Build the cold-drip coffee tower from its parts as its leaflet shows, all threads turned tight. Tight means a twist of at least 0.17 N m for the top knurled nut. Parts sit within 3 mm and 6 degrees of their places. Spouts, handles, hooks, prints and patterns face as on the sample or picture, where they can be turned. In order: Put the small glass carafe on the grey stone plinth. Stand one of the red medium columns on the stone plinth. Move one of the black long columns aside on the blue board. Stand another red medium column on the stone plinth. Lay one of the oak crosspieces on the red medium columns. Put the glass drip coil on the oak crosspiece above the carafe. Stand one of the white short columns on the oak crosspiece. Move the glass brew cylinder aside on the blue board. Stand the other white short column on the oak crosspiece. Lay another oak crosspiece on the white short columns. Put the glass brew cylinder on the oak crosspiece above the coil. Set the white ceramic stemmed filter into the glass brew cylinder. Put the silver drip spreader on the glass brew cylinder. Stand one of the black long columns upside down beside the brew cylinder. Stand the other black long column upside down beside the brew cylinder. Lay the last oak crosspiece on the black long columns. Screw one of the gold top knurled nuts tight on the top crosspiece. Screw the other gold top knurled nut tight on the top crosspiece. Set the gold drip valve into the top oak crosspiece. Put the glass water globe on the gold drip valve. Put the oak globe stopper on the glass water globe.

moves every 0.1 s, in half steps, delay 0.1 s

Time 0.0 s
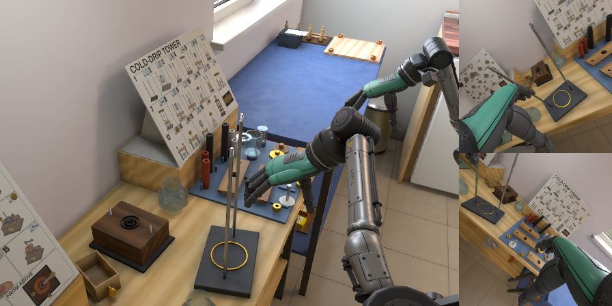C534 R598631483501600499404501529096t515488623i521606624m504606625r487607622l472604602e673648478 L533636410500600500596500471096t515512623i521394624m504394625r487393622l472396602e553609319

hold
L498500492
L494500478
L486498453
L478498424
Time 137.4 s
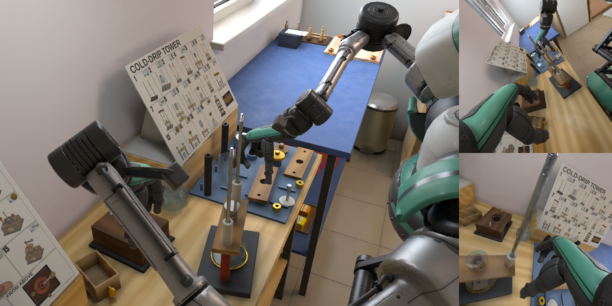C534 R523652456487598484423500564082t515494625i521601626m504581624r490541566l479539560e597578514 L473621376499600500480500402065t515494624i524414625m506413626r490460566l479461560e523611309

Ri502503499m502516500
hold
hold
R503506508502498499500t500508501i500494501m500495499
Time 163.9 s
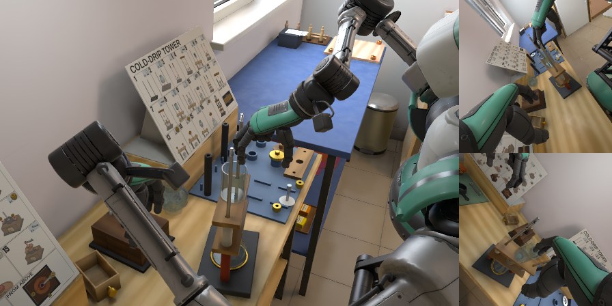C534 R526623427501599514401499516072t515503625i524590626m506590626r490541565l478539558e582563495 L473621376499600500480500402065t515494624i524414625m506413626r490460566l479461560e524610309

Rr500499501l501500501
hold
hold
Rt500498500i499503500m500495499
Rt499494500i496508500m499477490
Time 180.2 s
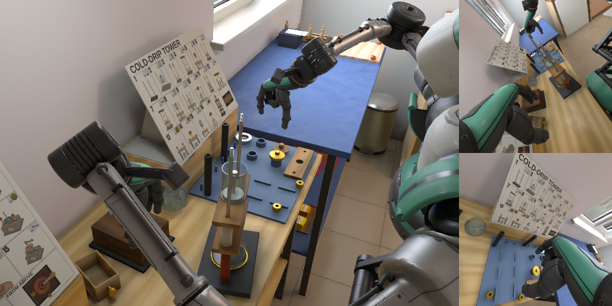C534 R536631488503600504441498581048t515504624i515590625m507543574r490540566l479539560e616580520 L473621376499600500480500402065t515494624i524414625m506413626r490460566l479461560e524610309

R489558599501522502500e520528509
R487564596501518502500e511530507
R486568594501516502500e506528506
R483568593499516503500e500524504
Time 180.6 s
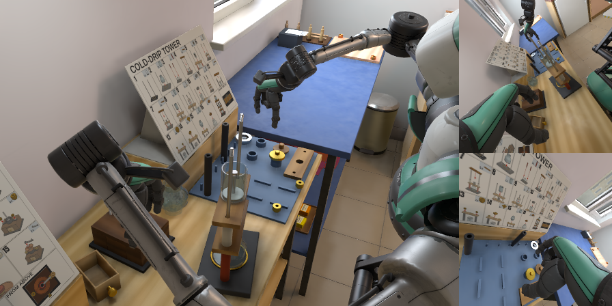C534 R534643509503600503455499589048t515504624i515590625m507543574r490540566l479539560e621586522 L473621376499600500480500402065t515494624i524414625m506413626r490460566l479461560e523610309

R483566593499516503500e492518503
R485568592498516501500
R482566592499516503500
R482566592499516503500
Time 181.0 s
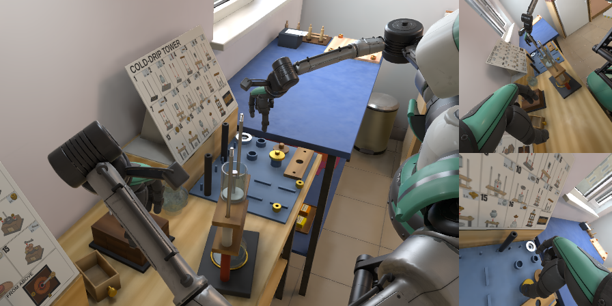C534 R531657528502600501466500594048t515504624i515590625m507543574r490540566l479539560e620590523 L473621376499600500480500402065t515494624i524414625m506413626r490460566l479461560e523610309

R482566592499516503500
R482568592499516503500
R482566589499514503500e450518491
R483566586501514502500e448524488
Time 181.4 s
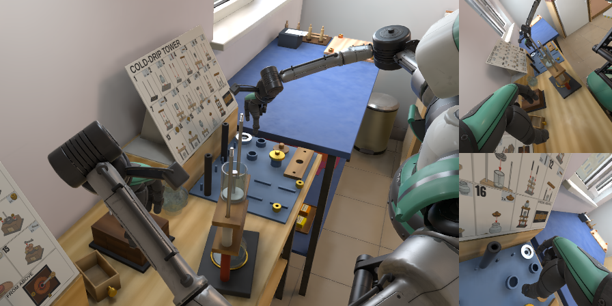C534 R528672548501600500478501598048t515504624i515590625m507543574r490540566l479539560e614595522 L473621376499600500480500402065t515494624i524414625m506413626r490460566l479461560e523610309

R483560574501512502500e448530485
R488556560499510503500
R488542538499508503500
R493530519501504502500
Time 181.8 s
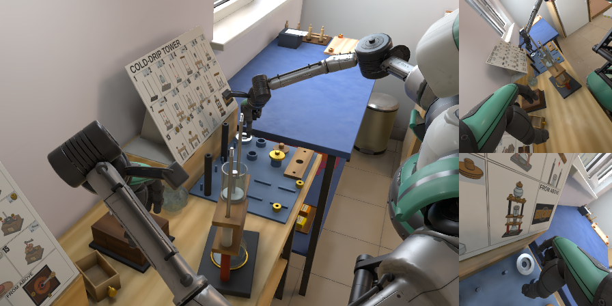C534 R525684564501600499487501599048t515504624i515590625m507543574r490540566l479539560e604600520 L473620376499600500480500402065t515494624i524414625m506413626r490460566l479461560e524610309

R493516504
hold
R497500499
hold
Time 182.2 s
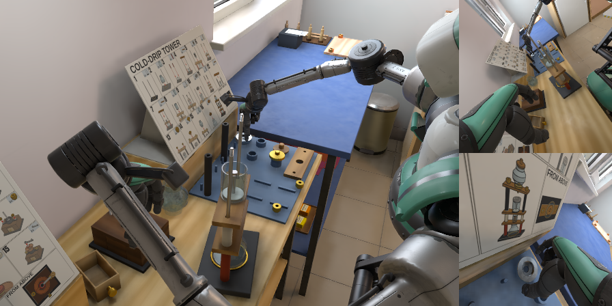C534 R524689566501600499489501599048t515504624i515590625m507543574r490540566l479539560e601604518 L473621376499600500480500402065t515494624i524414625m506413626r490460566l479461560e524610309

R500500500
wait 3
R500502500
R500506500
R499512498
R499518498
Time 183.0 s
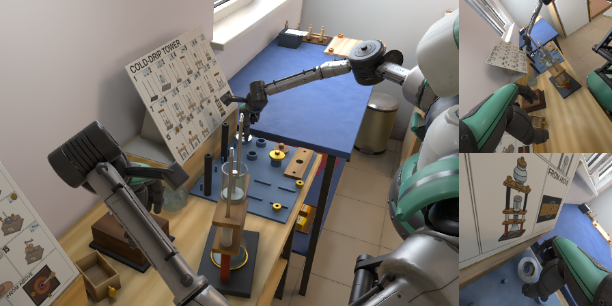C534 R524690566500600499489501599048t515504624i515590625m507543574r490540566l479539560e601604518 L473621376499600500480500402065t515494624i524414625m506413626r490460566l479461560e524610309

R500520500
R500518500
R500514500
hold
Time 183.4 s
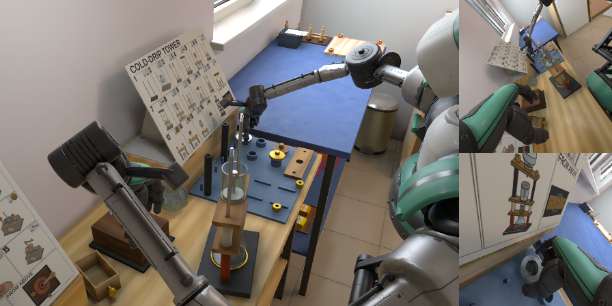C534 R524693566500600499488501599048t515504624i515590625m507543574r490540566l479539560e599606517 L473621376499600500480500402065t515494624i524414625m506413626r490460566l479461560e524610309

hold
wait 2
R500500500t500503500i500498500
R500502500t500505500i500495500
Rt500505500
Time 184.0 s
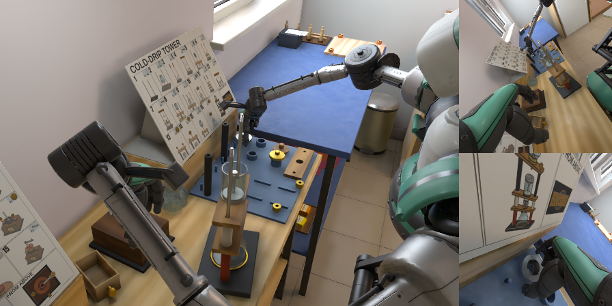C534 R524694566500600499489501599047t515504624i515589625m507543574r490540566l479539560e599607517 L473621376499600500480500402065t515494624i524414625m506413626r490460566l479461560e524610309

R500502500t500504500i500495500
Rt500504500i500495500
Rt500504500i500495500
Rt500504500i500495500
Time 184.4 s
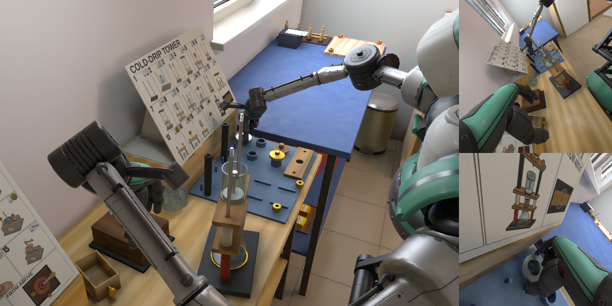C534 R524695566500600499489501599038t515510624i515583625m507543574r490540566l479539560e599607517 L473621376499600500480500402065t515494624i524414625m506413626r490460566l479461560e524610309

Rt500499500i500499500
Rt500505500i500494500r500500499l500500499
Rt501511499i501489499m500500497r500500497l501500497
Rt501515498i501486498
R502496499m500500497r500500497l501501497
R501488497t501516498i501485498m500500497r500500497l501500497
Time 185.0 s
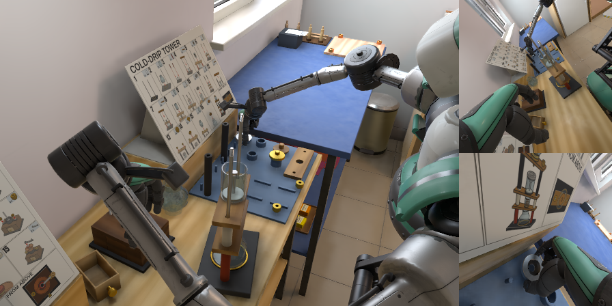C534 R524695566500600499488501599034t515512624i515579626m507543572r490540564l479539558e599607517 L473621376499600500480500402065t515494624i524414625m506413626r490460566l479461560e524610309

R501476490500498500500m500500497r500500497l500500498
R501466478500494500500m500500497r500500497l500500498
R502456458500488500500m500500497r500500497l500500498e533466515
R502448440500482500500e543458516
